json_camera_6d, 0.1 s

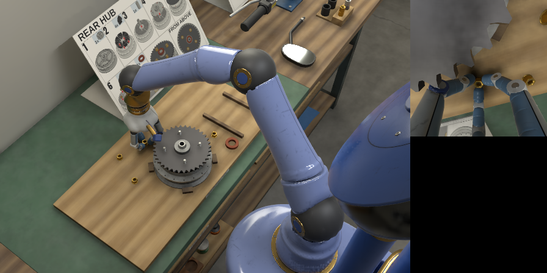R -171 12 1393, 0 59 81, -100 5 -4, 15, tips 0 -15 147, 13 7 146, -14 8 146. Camera 1157, 0 -60 -80
{"arm": {"position": [-0.171, 0.012, 1.393], "rotation": [0.062, 0.803, -0.592, -0.998, 0.051, -0.035], "gripper": 0.015, "thumb": [0.000, -0.015, 0.147], "index": [0.013, 0.007, 0.146], "middle": [-0.014, 0.008, 0.146]}}

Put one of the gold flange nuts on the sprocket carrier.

{"arm": {"position": [-0.172, 0.013, 1.394], "rotation": [0.063, 0.803, -0.592, -0.998, 0.050, -0.038], "gripper": 0.000, "thumb": [0.000, -0.009, 0.147], "index": [0.009, 0.005, 0.147], "middle": [-0.011, 0.006, 0.147]}}
